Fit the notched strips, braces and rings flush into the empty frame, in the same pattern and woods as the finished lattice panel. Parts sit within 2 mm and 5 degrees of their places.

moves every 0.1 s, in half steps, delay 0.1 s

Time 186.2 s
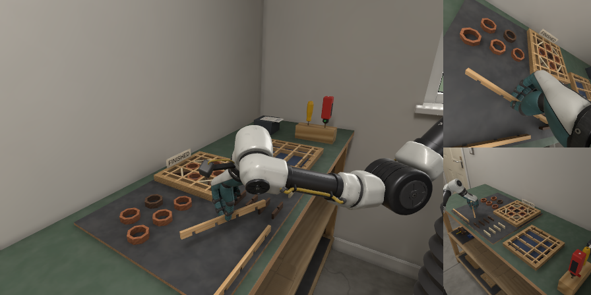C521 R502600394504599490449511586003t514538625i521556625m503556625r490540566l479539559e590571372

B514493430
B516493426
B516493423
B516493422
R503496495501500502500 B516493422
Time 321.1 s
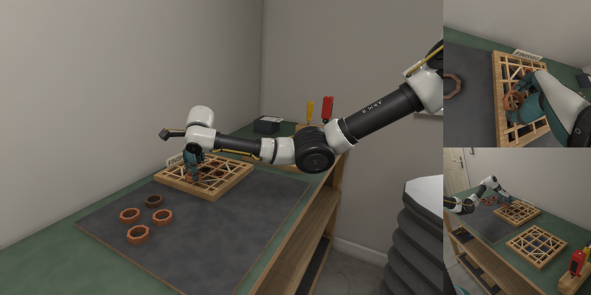C521 R477601453504600495465506593049t517514625i520579626m503578625r490540566l479539559e562565411

B476485435
B475484434
B476485436
B478487442
B483489452
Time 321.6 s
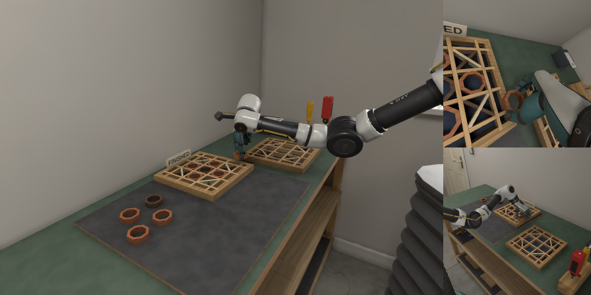C521 R522600496502600494488507599049t517514625i520579626m503578625r490540566l479539559e593565435

B488492466
R495498497502500499500 B494496482
hold
hold
hold
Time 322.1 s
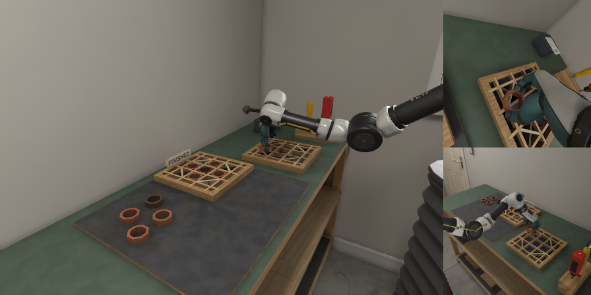C521 R544600511501600494499506600049t517514625i520579626m503577625r490540566l479539559e609565442

hold
hold
hold
hold
hold
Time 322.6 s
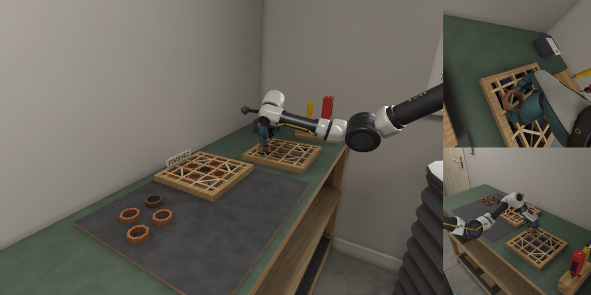C521 R544600511502600494499506600049t517514625i520579626m503577625r490540566l479539559e608565442

R502496499
R511496515498494501500
R522496537497488503500
R532496557493482504500
R538496570491478505500
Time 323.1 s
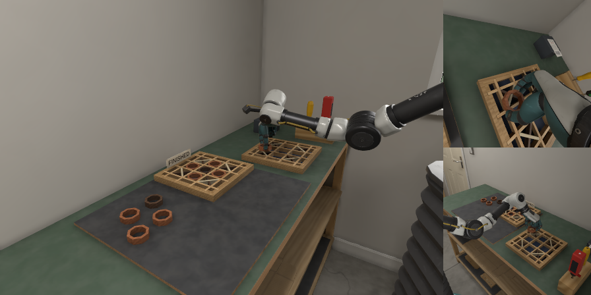C521 R545601514501600493495507600049t517514625i520579626m503577625r490540566l479539559e610564445

R538500570491478505500
R533506561493480504500
R522512539495486504500
R515516521
R506512506500498500500
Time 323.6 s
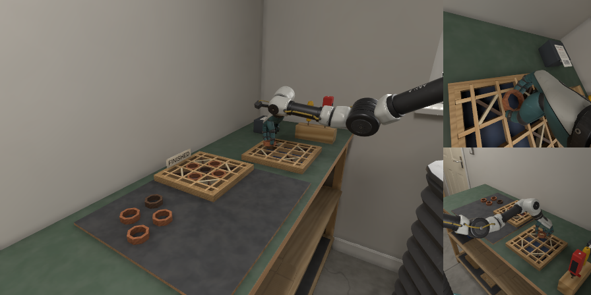C521 R553603531500599485477515596049t517514625i520579626m503577625r490540566l479539559e615556455

hold
hold
hold
hold
hold
R505496494
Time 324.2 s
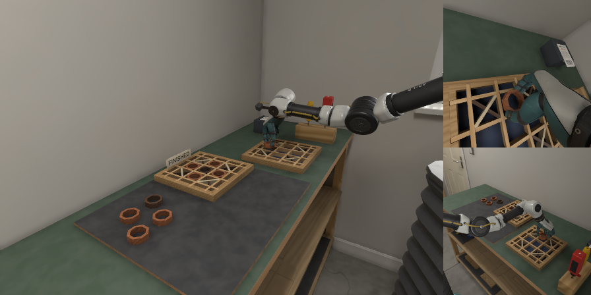C521 R553605532500599485476515596049t517514625i520579626m503577625r490540566l479539559e614555455

hold
hold
hold
R502498499
R502504499502498501500
R501506498
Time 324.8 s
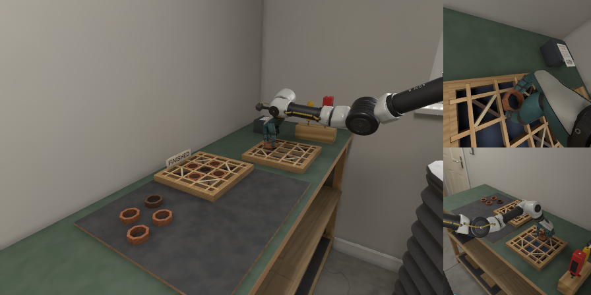C521 R554605532500599485476515596049t517514625i520579626m503577625r490540566l479539559e614555455

R503506497
R502500501
R501498502
R500498500506500500500
R503500495513500500500
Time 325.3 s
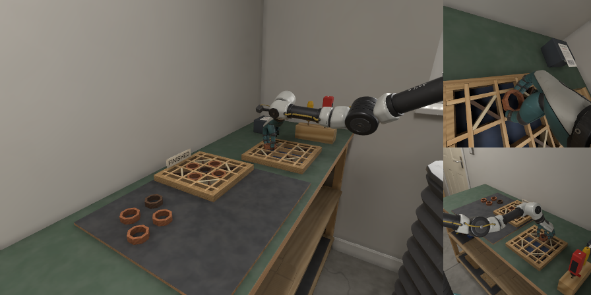C521 R553607533500599486475514596049t517514625i520579626m503577625r490540566l479539559e613555455

R504502493516500504500
R503502491514500504500
R503502491509500503500
R502498493506500500500
R503498495
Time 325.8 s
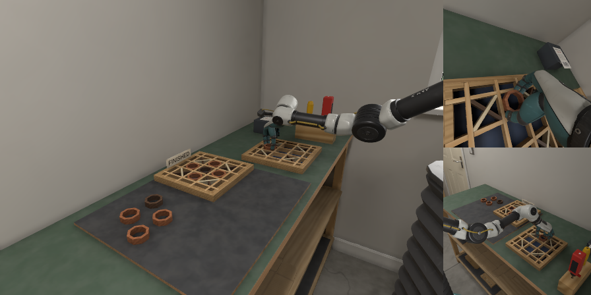C521 R554608532498600497475503597049t517514625i520578626m503577625r490540566l479539559e620561453

hold
hold
Rt500505500i500498500m500499500
Rt500499500i500499500m500499500
Rt500498500i500502500m500502500
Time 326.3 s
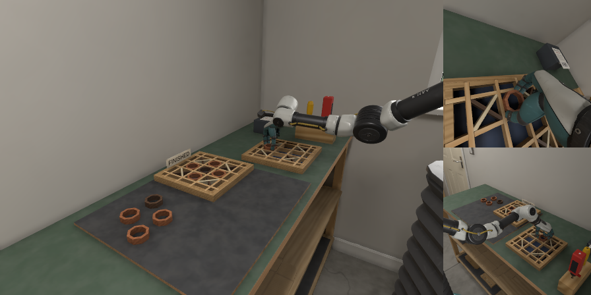C521 R554608532498600498475501597049t517513625i520578626m503577625r490540566l479539559e620562453

Rt500496500i500505500m500504500
Rt500496500m500505500
Rt500497500i500504500
R501496498t500499500i499503500m500503500
R501494498m499503500
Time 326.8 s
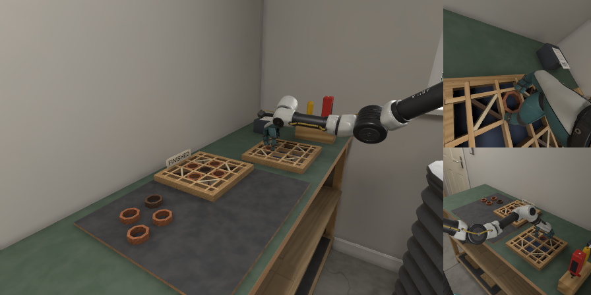C521 R554608532498600498475502597058t517508625i520583626m503581625r490540566l479539559e620562453

R501490498
R501484496i500499500
R498472494t499500500i502499500m502501501
R492462488501496502500t499501500i503500500
R472466471500490500500m503500500
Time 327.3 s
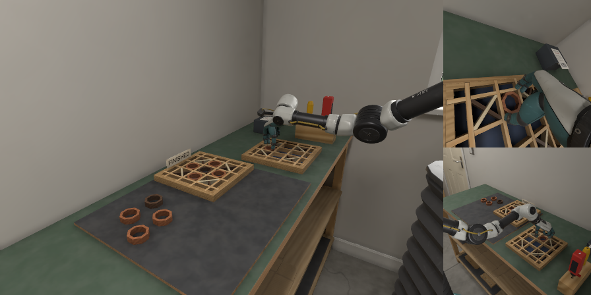C521 R553606532498600498475502597060t517508625i520584626m503584625r490540566l479539559e620562453

R451478450502482499500i502500500
R432488433502476499500t499501500
R426494426504472499500
R426496426502472499500t499500499
R432496433502474499500
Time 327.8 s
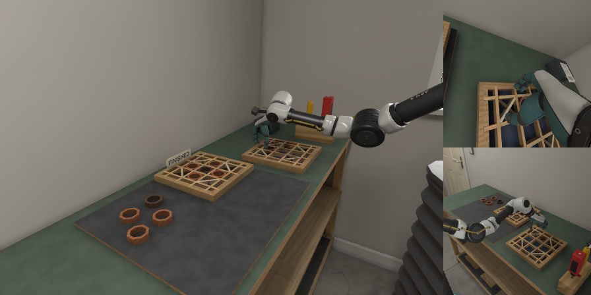C521 R540602519499600499459500591059t515509625i523584626m506584625r490540566l479539559e615564448

R445496443502478499500
R460496458502484499500
R480496477
R493496490500498500500
hold
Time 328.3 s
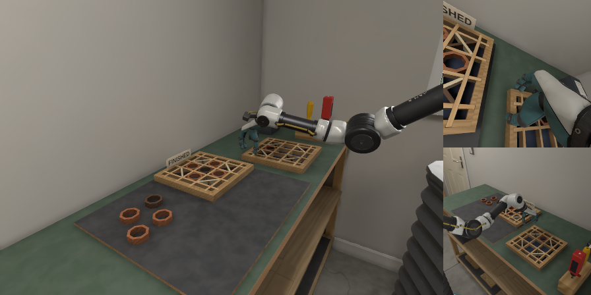C521 R527602506500600500444500583060t515509624i523584626m506584625r490540566l479539559e607565441

hold
B500501501
B503506509
B508516523
B513527539
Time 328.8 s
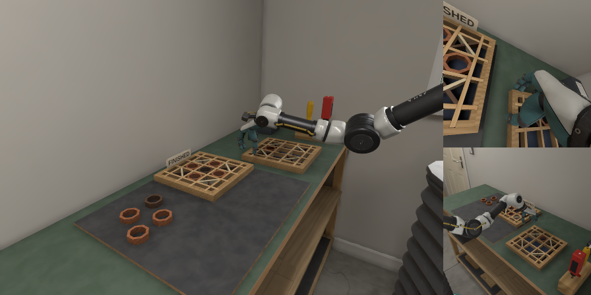C521 R525602505500600500444500583060t515509624i523584626m506584625r490540566l479539559e605565439

B518537553
B520543562
B521546566
B521546567
B520542561
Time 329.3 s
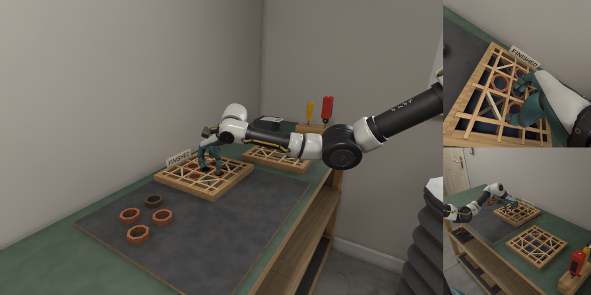C521 R484602457500600500428500569060t515509624i523584626m506584625r490540566l479539559e576565410

B517536552
B513528540
B507517525
hold
hold
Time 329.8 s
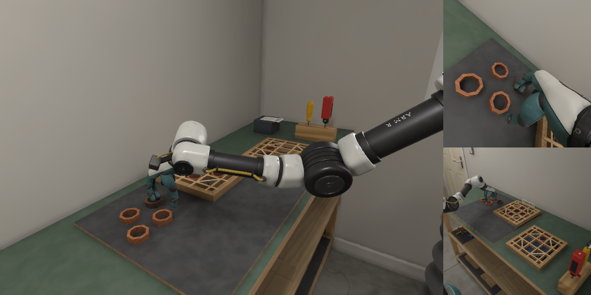C521 R457602410500600501417500556060t515509624i523584626m506584625r490540566l479539559e557565381

R504498507
hold
hold
hold
hold
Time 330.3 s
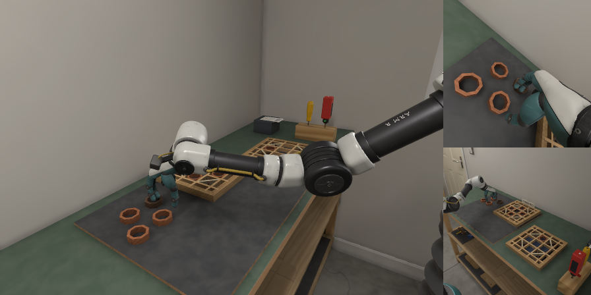C521 R458602412500600500417500556060t515509624i523584626m506584625r490540566l479539559e557565381

hold
hold
hold
R501502489
R499510482
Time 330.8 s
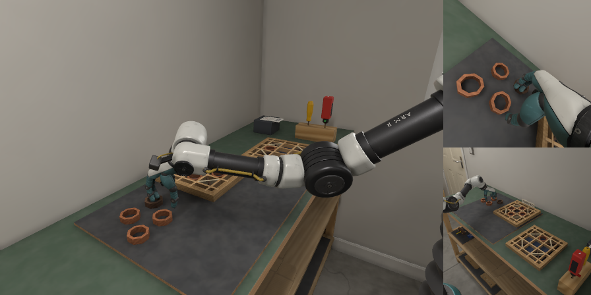C521 R458602411500600500417500556060t515509624i523584626m506584625r490540566l479539559e557565381

R495518476
R496520478
R499522484
R502522491
R503520495
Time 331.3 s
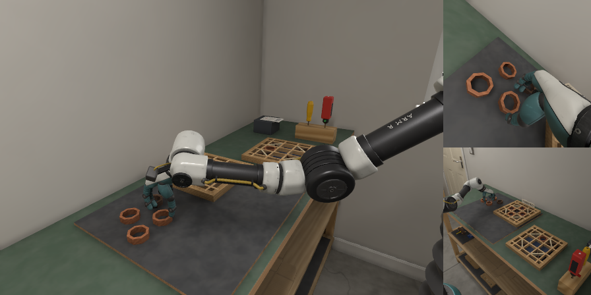C521 R457607407500600500417500556060t515509624i523584626m506584625r490540566l479539559e556566377

R502512499
R502504499
hold
hold
hold
Rt502511500i498493499m498495500
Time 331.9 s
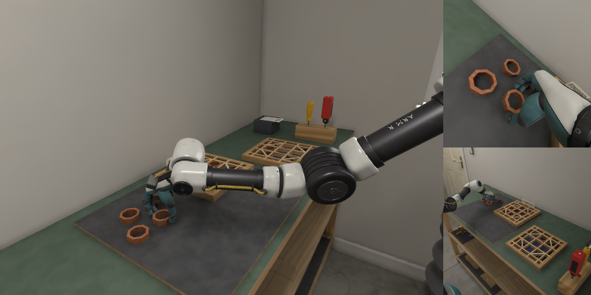C521 R456611406500600500417500556060t515509624i523584626m506584625r490540566l479539559e556566376

R504496499
Ri498494500m499495500
Rt501508500i499495500m499495500
Rt501511500m499495500
hold
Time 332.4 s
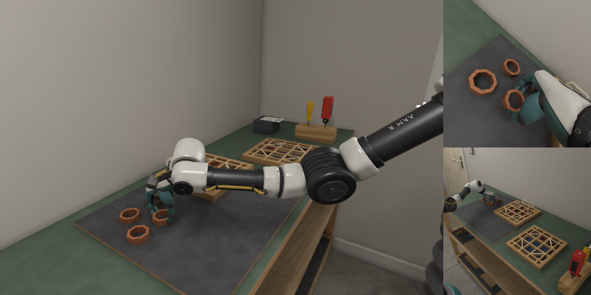C521 R457611407500600500417500556049t516515624i521580626m504580626r490540566l479539559e556566376

hold
Rt500510499
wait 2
R504482499
R505468503500502500500
R514454519499506498500
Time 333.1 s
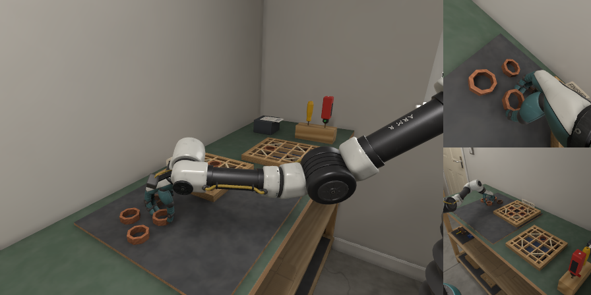C521 R457610406500600500417500556049t517516625i521580626m503579626r490540566l479539559e556566377

R523450535499508496500
R532460551496512495500
R536476558496514493500
R535488554496514495500
R527494542499510496500
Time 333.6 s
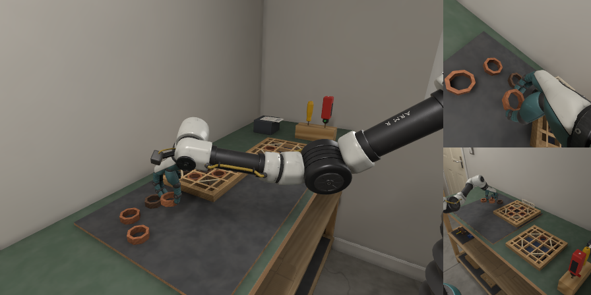C521 R462601417504600498422504563049t517516625i521580626m503579626r490540566l479539559e558564384

R517496520
R508494506499502498500
hold
hold
hold
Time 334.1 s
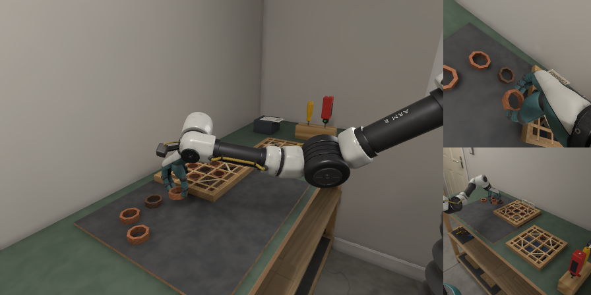C521 R466600423506600496425507566049t517516625i521580626m503579626r490540566l479539559e559563388

hold
B500500499
B499499492
B498497479
B497495464
B496493451
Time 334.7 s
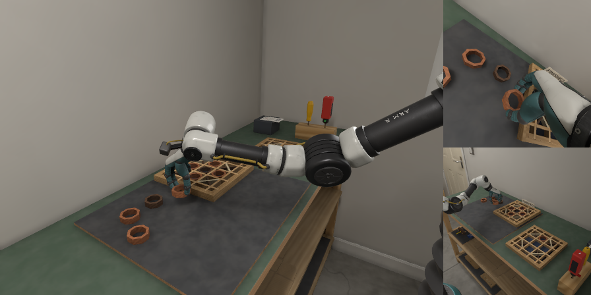C521 R469600428506600497427507568049t517516625i521580626m503579626r490540566l479539559e562563391

B495491440
B495490434
B494489430
R501496496 B494490430
B494490432
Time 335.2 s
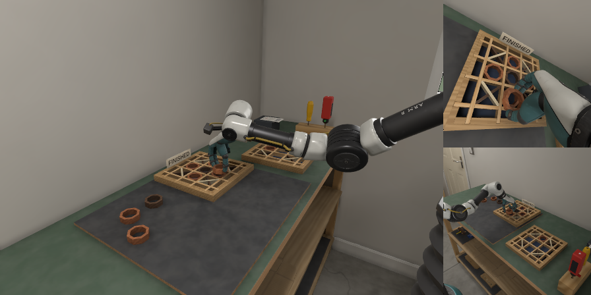C521 R502601467505600495445507583049t517516625i521580626m503579626r490540566l479539559e583563409

B495491440
B496493449
B497495461
B498496475
R499496496502500499500
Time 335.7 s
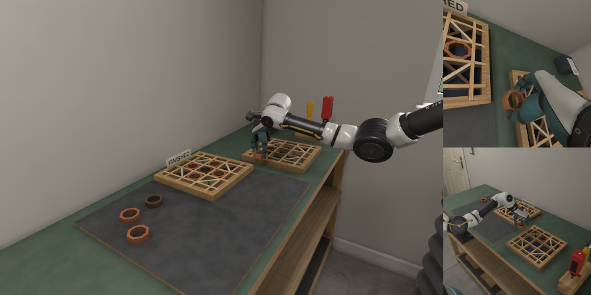C521 R539601495503600494464507593049t516516625i521580626m503579626r490540566l479539559e606563421

hold
hold
hold
hold
hold
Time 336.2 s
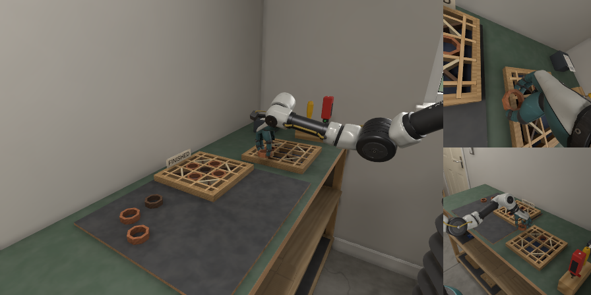C521 R542601496504600495465506594049t516516625i521580626m503579626r490540566l479539559e608564422

R516494510498502501500
R532494522496506499500
R548494536494510500500
R557496543492512500500
R558502545492512500500
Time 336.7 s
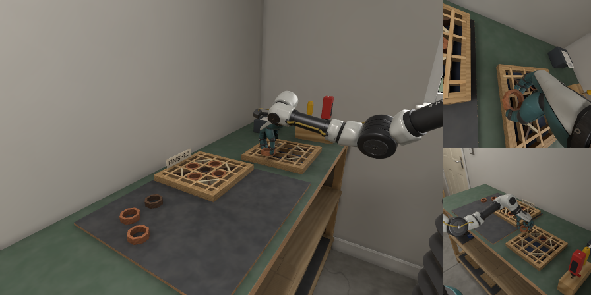C521 R547600501503600492469509595049t516516625i521580626m503579626r490540566l479539559e611562425

R550508539494510500500
R535514527496506499500
R518518511498504499500
R509510502
hold
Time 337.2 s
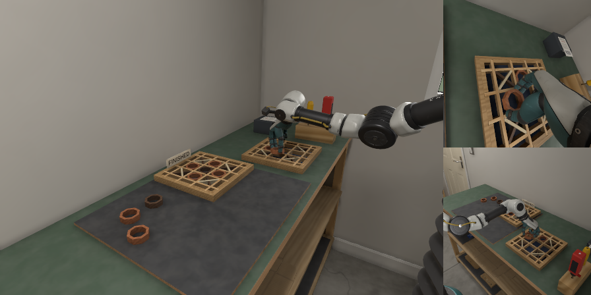C521 R558604510503599486476515596049t516516625i521580626m503579626r490540566l479539559e613557430

hold
hold
R501500498
R499506498
R499506496
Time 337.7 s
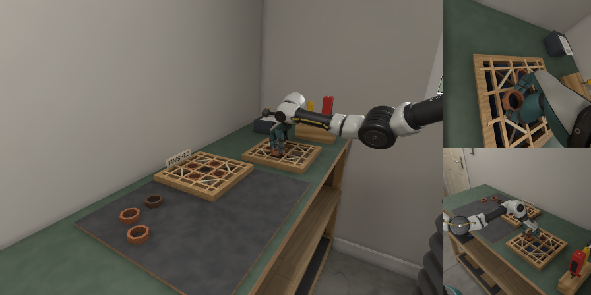C521 R558606511503599486477515596049t516516625i521580626m503579626r490540566l479539559e613557430

R501504496501500498500
R502502499
R501500502
R502498501507500502500
R503500497513500502500
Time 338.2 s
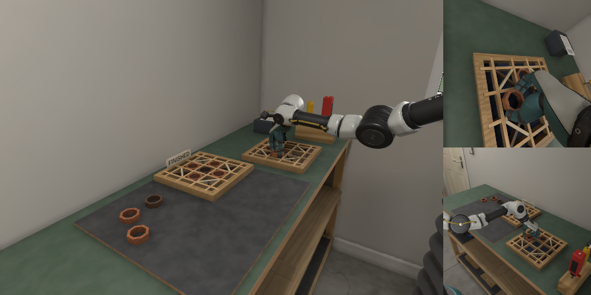C521 R558607511504599487477514596049t517515625i521580626m503579626r490540566l479539559e611557429

R504502493516500504500
R503502491516500504500
R502500493511500503500
R502498493
R503498495502500499500
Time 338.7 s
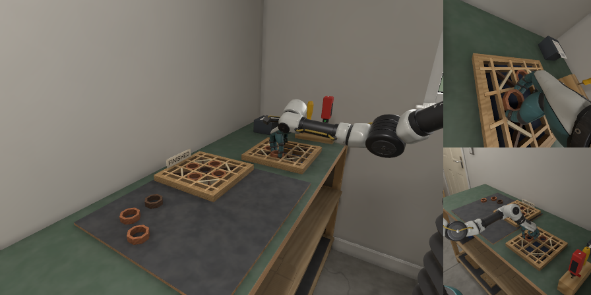C521 R558608511501600498477502597049t517515625i521579625m503579626r490540566l479539559e617563427

hold
hold
Rt500508500i500497500m500497500
Rt500503500i500499500m500499500
Rt500499500i500501500m500501500
Rt500497500i500503500m500503500
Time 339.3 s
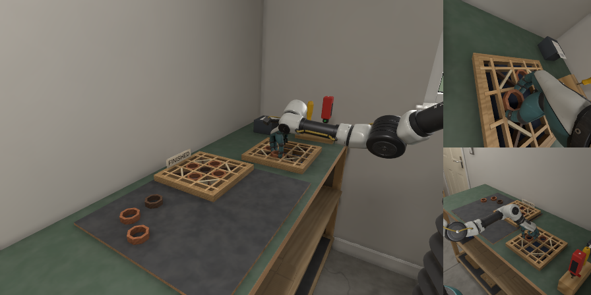C521 R558608510502600499477501597050t517514625i521580626m503579626r490540566l479539559e618563427

Rt500495500i500505500m500506500
Rt499494499i501506500m501506500
R501496498t499497499i502505500m502506500
R501494498i502500500m503504500
R501490498t499501500m503503500
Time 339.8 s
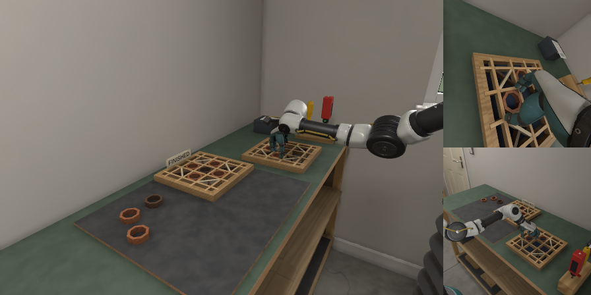C521 R558608510502600499477502597062t516509625i522587626m505585626r490540566l479539559e618563427

R499484496i501498500m502500500
R498472494500498500500m500498500
R491464490
R472468477501492502500
R449478461501486502500
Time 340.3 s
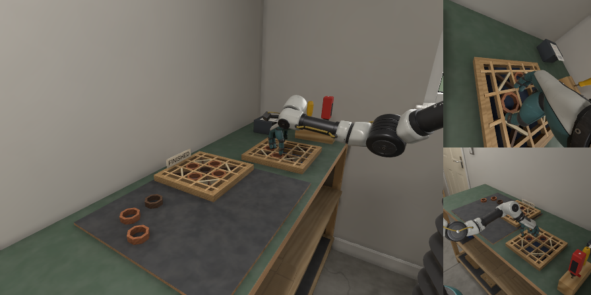C521 R557603509502600499475502597060t515509625i524585626m506585626r490540566l479539559e618563428

R431488450501482502500
R420494443502480501500
R421496445502480501500
R427496447501480502500
R441492457501484502500
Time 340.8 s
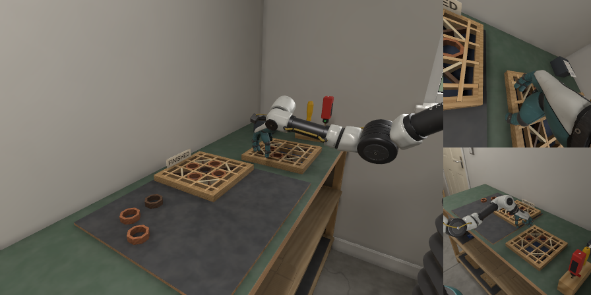C521 R538602496500600500459500591060t515509625i524585626m506585626r490540566l479539559e609565421

R457494467501488502500
R478494482
R493496492500498500500
hold
hold
hold
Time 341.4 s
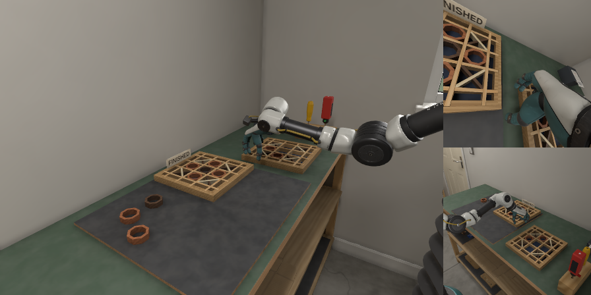C521 R530602491500600500453500588060t515509625i524585626m506585626r490540566l479539559e602564417

B501501503
B503506514
B506512528
B509518542
B511523554
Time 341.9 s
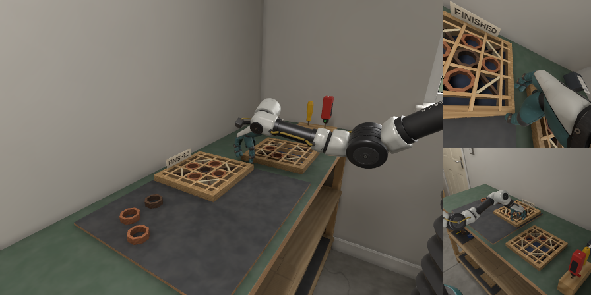C521 R518601482500600500448500585060t515509625i524585626m506585626r490540566l479539559e596564413

B513527562
R501496498 B514530568
B514531571
B513530571
B513528566
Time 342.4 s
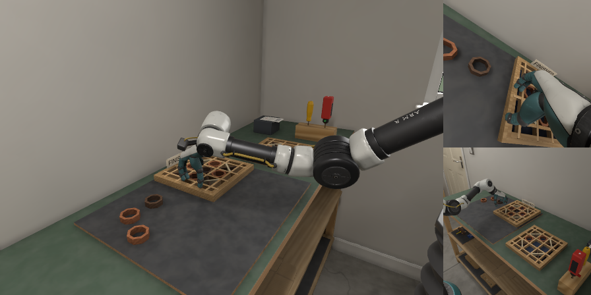C521 R471602434500600500428500569060t515509625i524585626m506585626r490540566l479539559e566564389

B512525558
B510521548
B507515535
B504508521
hold
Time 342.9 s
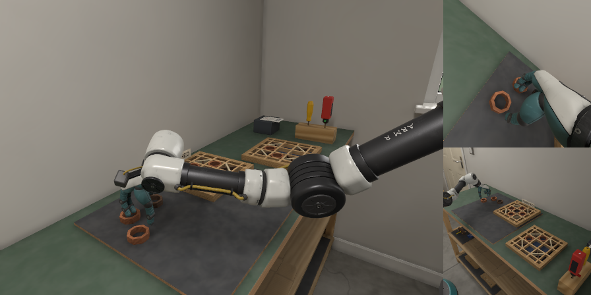C521 R445601391500600500416500555060t515509625i524585626m506585626r490540566l479539559e545564363

hold
hold
hold
hold
hold
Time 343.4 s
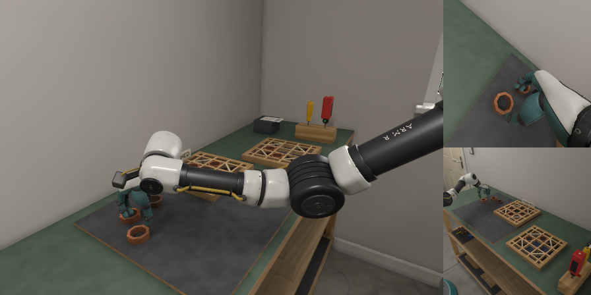C521 R445602391500600500416500555060t515509625i524585626m506585626r490540566l479539559e544564362

hold
hold
hold
hold
R502508493
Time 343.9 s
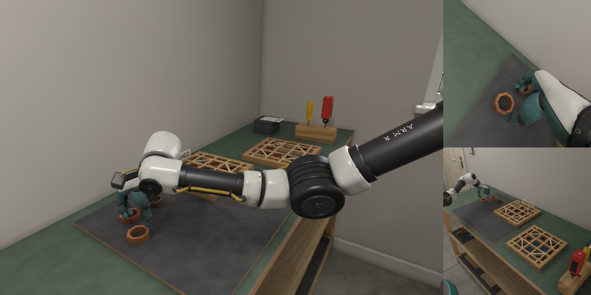C521 R445601391500600500416500555060t515509625i524585626m506585626r490540566l479539559e544564361

R500522487500502500500
R500530485
R500530487
R502526493
R503518497
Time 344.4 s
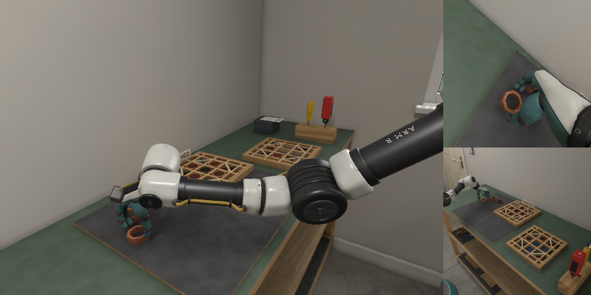C521 R445609389500600500417500555060t515509625i524585626m506585626r490540566l479539559e544565359

R502508499
hold
hold
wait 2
Rt501506500i497493500m498494500
Rt501510500
